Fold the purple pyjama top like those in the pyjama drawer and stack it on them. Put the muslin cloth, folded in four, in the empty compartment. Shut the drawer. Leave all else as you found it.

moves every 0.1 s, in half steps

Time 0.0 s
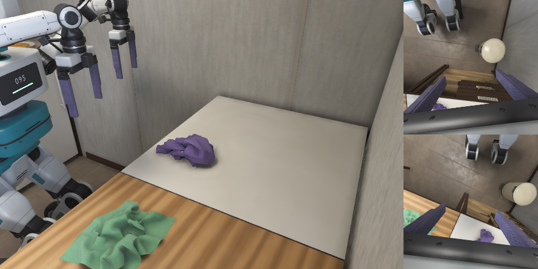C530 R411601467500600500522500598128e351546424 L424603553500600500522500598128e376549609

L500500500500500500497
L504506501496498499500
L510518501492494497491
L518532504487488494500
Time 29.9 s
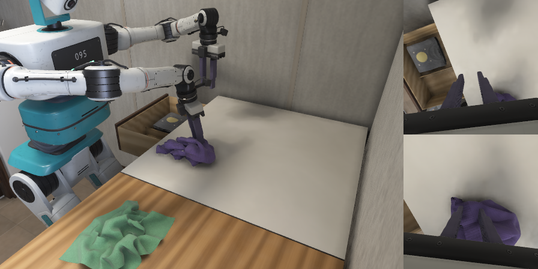C530 R498647492519598508542500409040e441566427 L507614543500600500578500438035e464571599

R500512502
hold
hold
hold
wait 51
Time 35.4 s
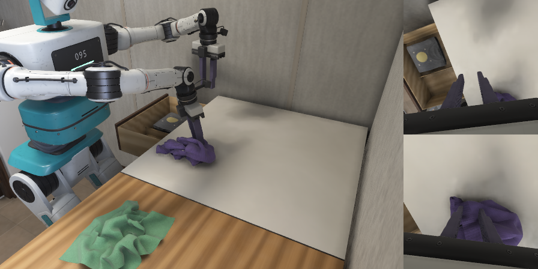C530 R498648492519598508542500409040e441566428 L507614543500600500578500438035e464571599

R500502498502500500495
hold
R500504500
hold
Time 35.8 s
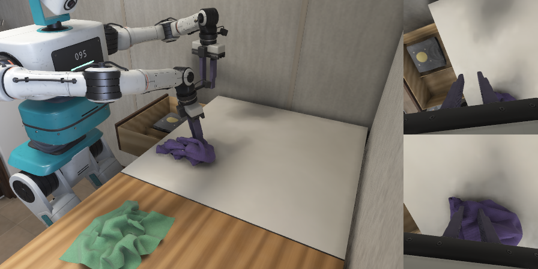C530 R498649492519598509542500409035e441567427 L507614543500600500578500438035e464571599

hold
R498504500500500500495
hold
hold
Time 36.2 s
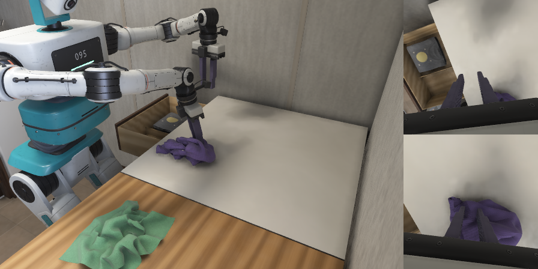C530 R498649491519598509542500409030e441567427 L507614543500600500578500438035e464571599

R500502502500498500495
hold
R498504502502500502497
hold
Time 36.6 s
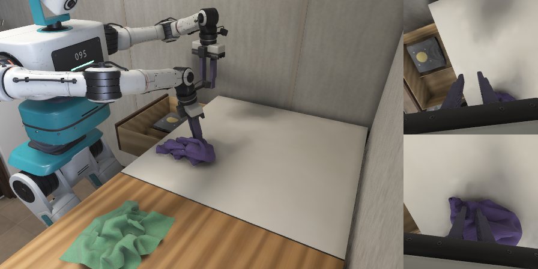C530 R498649492519598509542500409023e441567427 L507614543500600500578500438035e464571599

R498504500500500500500
R500504500500500500497
hold
hold
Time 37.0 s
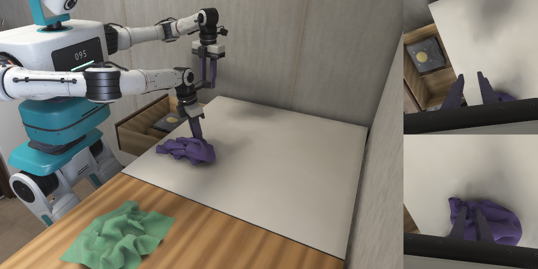C530 R499649492519598509542500409020e441567427 L507614543500600500578500438035e464571599

R498504502500500500495
hold
R498504500500500500497
hold
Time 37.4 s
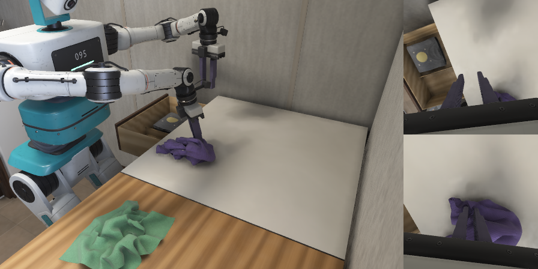C530 R498649492520598509542500409014e441567427 L507614543500600500578500438035e464571599

hold
R498504500500498502496
hold
hold
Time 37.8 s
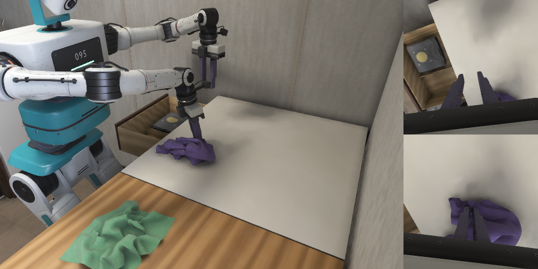C530 R498649492519598509543500410010e441567427 L507614543500600500578500438035e464571599

R498504502500500500497
hold
R498504500
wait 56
R498496500
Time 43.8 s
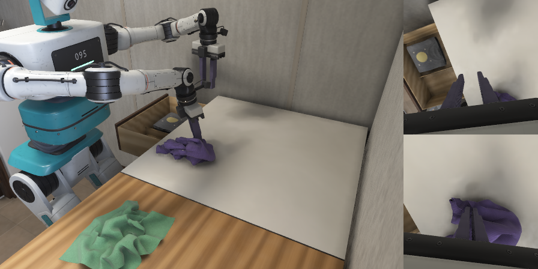C530 R498649492520598509543499410006e441567427 L507614543500600500578500438035e464571599

R496486498502502502500
R495474495
R495464491
R493462489500500502500
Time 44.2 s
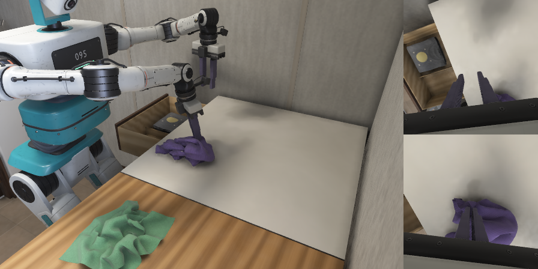C530 R497644491519598509542500409006e441564425 L507614543500600500578500438035e464571599

R492464487
R488466486500500502495
R486466482
R482470480
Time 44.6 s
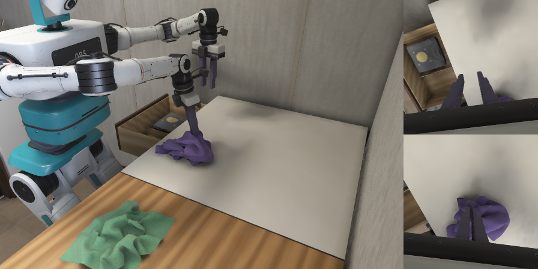C530 R495636488518598509542501409006e440559421 L507614543500600500578500438035e464571599

R483472478500500500500
R484478480
R488486484
R493494491
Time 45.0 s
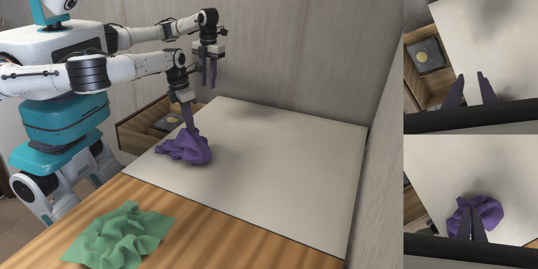C530 R492631483518598509542501409004e439556415 L507614543500600500578500438035e464571599

hold
hold
hold
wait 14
R500486500500500498500
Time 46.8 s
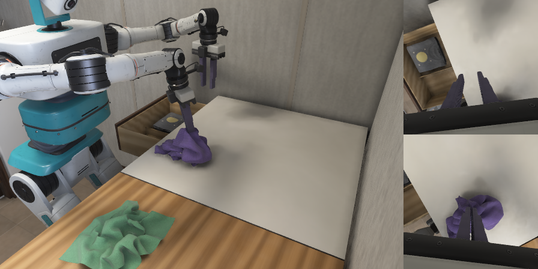C530 R492631483518598509542501409004e438555414 L507614543500600500578500438035e464571599

R502470500502500496500
R502452498503500494500
R502438498503500494500
R500434500503500494500
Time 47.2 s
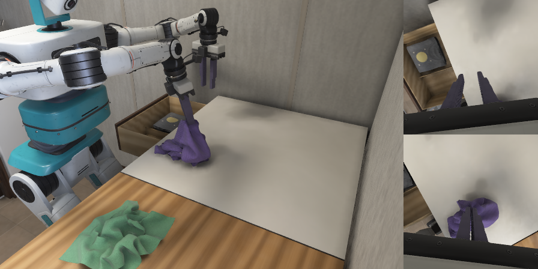C530 R492622483522597511542501409004e437551412 L507614543500600500578500438035e464571599

R500434500503500494500
R502434500503500494500
R502434500503500492500
R500434498503500492500
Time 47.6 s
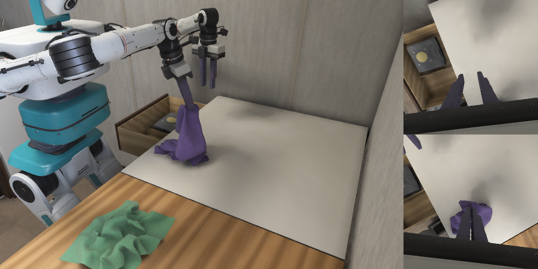C530 R492607483527595513542500409004e434544410 L507614543500600500578500438035e464571599

R500434498503500494500
R502434500503500494500
R504434501503500492500
R502432500503500492500
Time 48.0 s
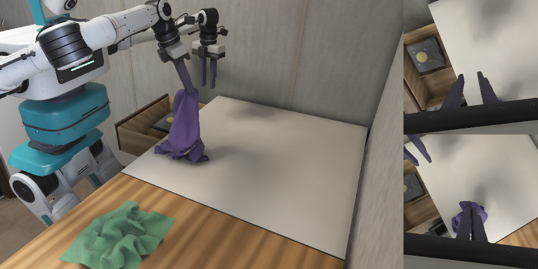C530 R492593483532594515542500409004e432538409 L507614543500600500578500438035e464571599

R500434498503500494500
R502434498503500494500
R502436500503500492500
R500448500503500494500
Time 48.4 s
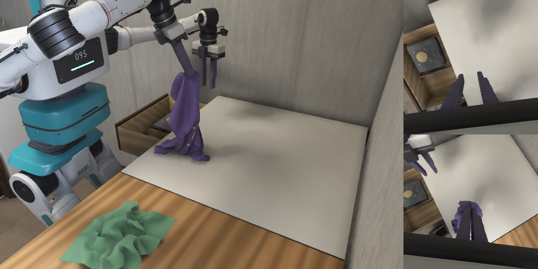C530 R493578482536592517542500409004e429532409 L507614543500600500578500438035e464571599

R500462500502500496500
R502480500500500498500
hold
hold
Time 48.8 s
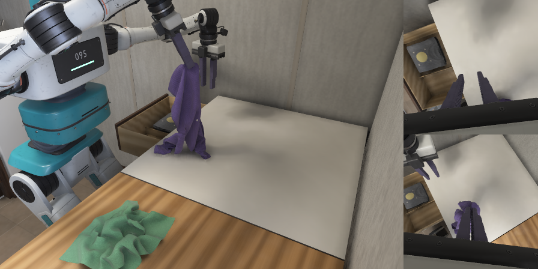C530 R493573482538591518542500409004e428530409 L507614543500600500578500438035e464571599

hold
hold
hold
hold
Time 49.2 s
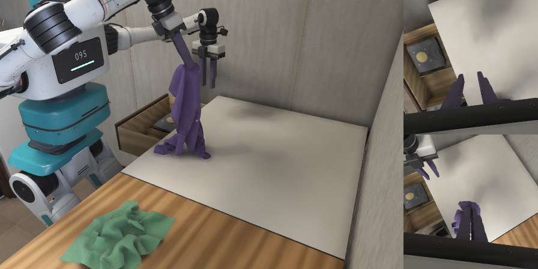C530 R493573482538591518542500409004e428530409 L507614543500600500578500438035e464571599

hold
hold
hold
hold
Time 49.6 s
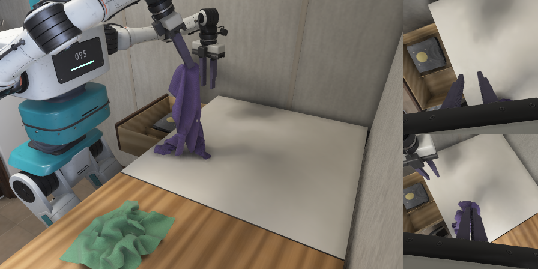C530 R493573482538591518542500409004e428530409 L507614543500600500578500438035e464571599

hold
hold
hold
hold
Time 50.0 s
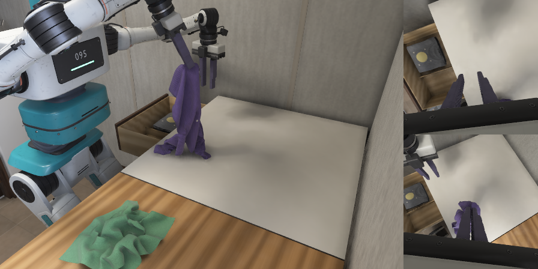C530 R493573482538591518542500409004e428530409 L507614543500600500578500438035e464571599

hold
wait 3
R492504487
R485510472500502502500
R477518457499504504500e483500461
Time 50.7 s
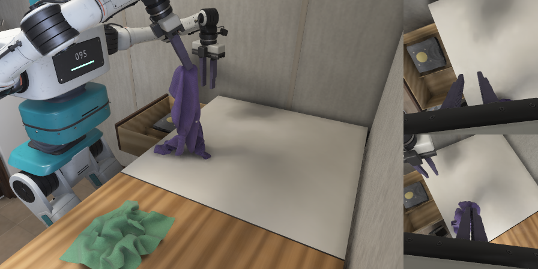C530 R491574480538591517542500409004e427530406 L507614543500600500578500438035e464571599

R470524448497504506500
R469528446497504506500
R469530446497504506500
R470534450497504508500
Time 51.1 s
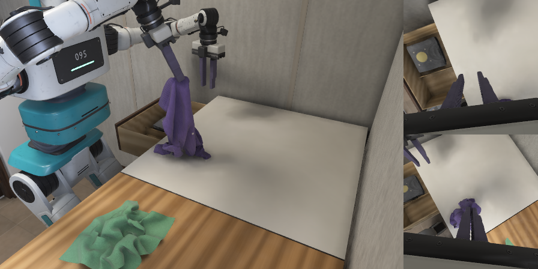C530 R485580468536592515539500408004e422532395 L507614543500600500578500438035e464571599

R472536452497506508500
R476538455497506506500
R476538455497504506500
R477542457497504506500
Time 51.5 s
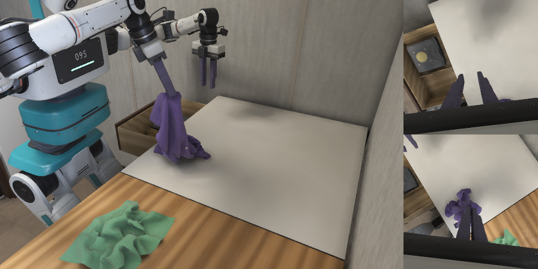C530 R479588458532594512535500406004e418536387 L507614543500600500578500438035e464571599

R479546459497506506500
R481550459499506508500
R483554460499504508500
R485556460497504506500
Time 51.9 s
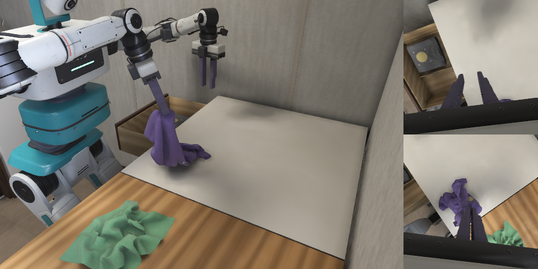C530 R475599449528596510532501405004e415541380 L507614543500600500578500438035e464571599

R484556464497506506500
R486556468497506506500
R488558468497506506500
R488558470497504506500
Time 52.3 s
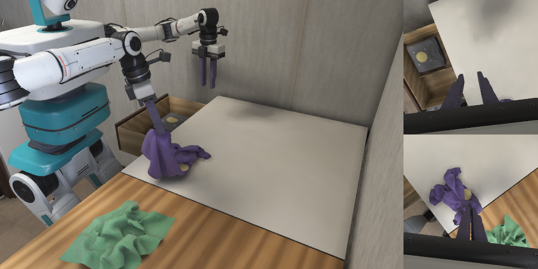C530 R472612441524597507528500404004e412547375 L507614543500600500578500438035e464571599

R489556474499504504500e490522485
R489558476499506504500e492522487
R491560477499506504500e493524489
R491562479499506504500
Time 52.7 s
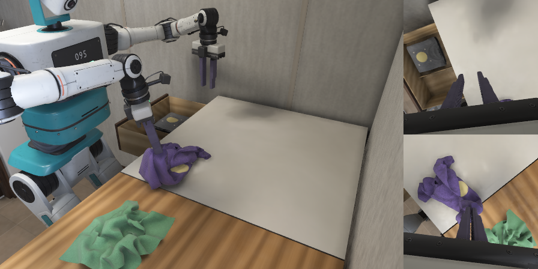C530 R470625436521598506525500403004e411553372 L507614543500600500578500438035e464571599

R491562479498506504500
R492564483499506504500
R494562485499504504500
R496552487500504502500
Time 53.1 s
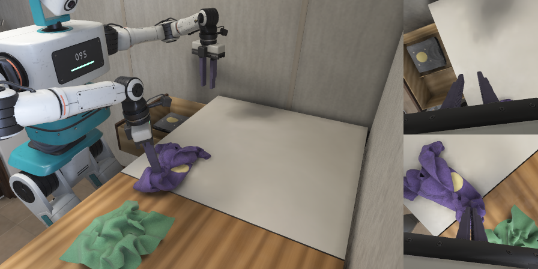C530 R468639432518598504521501402004e410559371 L507614543500600500578500438035e464571599

R495538491
R497520496500502502500
hold
hold
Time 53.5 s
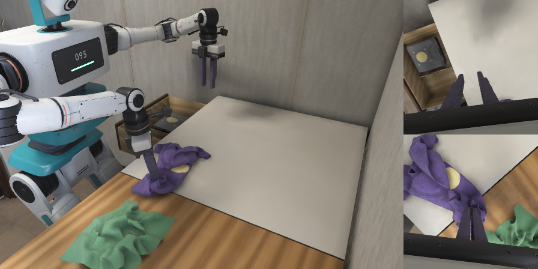C530 R467644431517598504520501402004e410562370 L507614543500600500578500438035e464571599

hold
R500500500500500500536
hold
hold
hold
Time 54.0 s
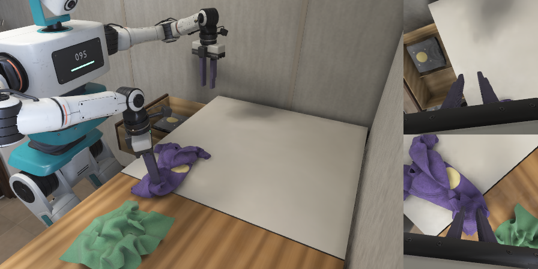C530 R467644431517598504520501402038e410562370 L507614543500600500578500438035e464571599

hold
hold
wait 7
R500476500 L502502488500508500500
R500452500 L503506476500516500504
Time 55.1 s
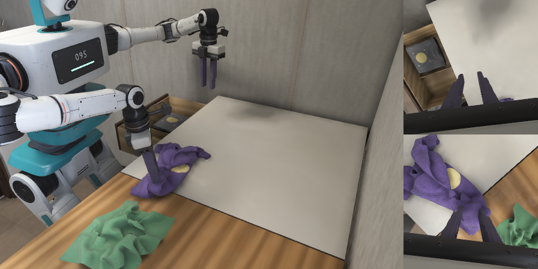C530 R467640431517598504520501402040e410561370 L507614541500600500576500435035e464571598

R502430500e494460501 L503508462500526500500
R500422500500502500500 L504512450500534500506
R500436502500508498500 L505512442500538500500
R497464508500514498503 L506512436500538500500e531494460
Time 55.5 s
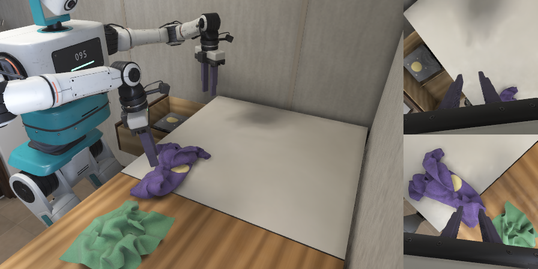C530 R467626431518598503515501401040e408553370 L508617530499600500557501418041e470573592

R493478519500522498500 L509510433498538500500e529492459
R490484533501528496505 L509510433498538500504e530498453
R486488547499530496500 L509512431500538500500e531500448
R483490556501530496500 L509510427500538498500e529488447
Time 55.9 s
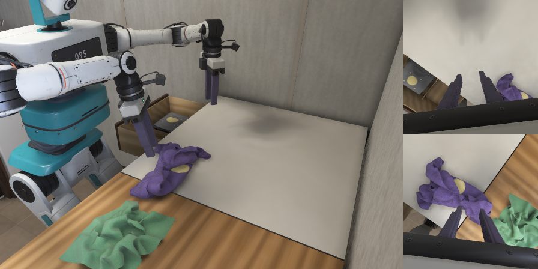C530 R465623439521598499495500400045e412549374 L510619515499600501531501405045e477572581

R482490564501530496500 L510510425498538498500e527488443
R481492570501530496504 L508510424498538500504
R482494574501530496500 L505514428500538500500
R487496573501530496500 L501514430500538500500
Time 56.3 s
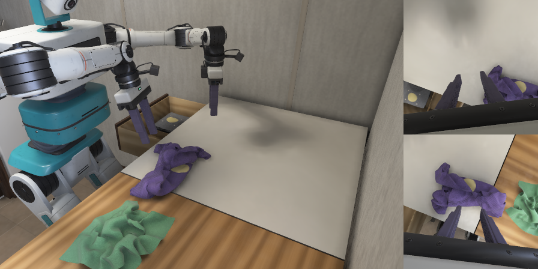C530 R461621455524597494473501404049e422545386 L512622498499600501502501400049e483570567

R489498569502528496500 L497516431498536500500
R494502566502524496504 L492520434498536500500
R500514564 L490528440498536498500
R504530563500504500500 L487536442498534498503
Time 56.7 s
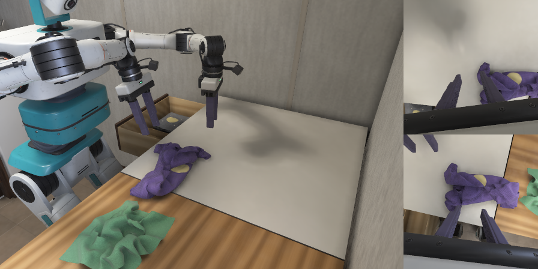C530 R460623469525596491460502409053e430543401 L510627485500600500475500403049e486572556

R506548563 L483546441500534500500
R510558564500500500503 L483550443500532500500
R509552554 L486544456498526500500
R507538539 L488532470498518500500
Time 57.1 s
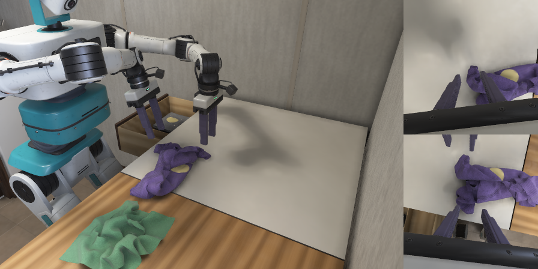C530 R462634481524597490459501409056e437549415 L507637474499600500454500411052e486576546

R503520521 L492516485498510500500
hold
L500500500
R500500500
hold
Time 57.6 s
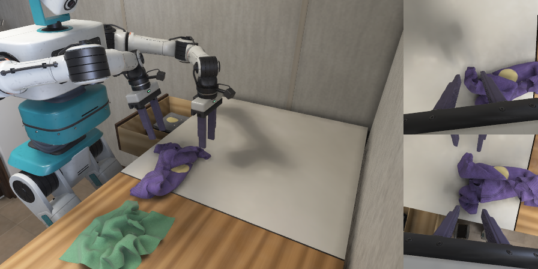C530 R462636483525597491459502409056e438551417 L506638473500600500452499412052e486577545

hold
R500508498 L500508500
R500518498 L500516500
R500528500502500500500e502508500 L500526500
R500534500 L502530500
